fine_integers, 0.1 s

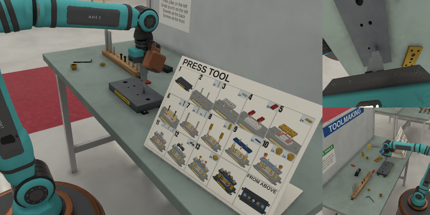R 487 -200 969, 0 0 -100, 92 -40 0, 0. Base. Camera -380 -830 1418, 74 47 -48, 55 -84 3
48658,-20015,96946,-26254,-17249,-13,0,0,0,0

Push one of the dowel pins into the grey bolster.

48643,-19989,95702,-26247,-17246,-4,0,-1,0,0
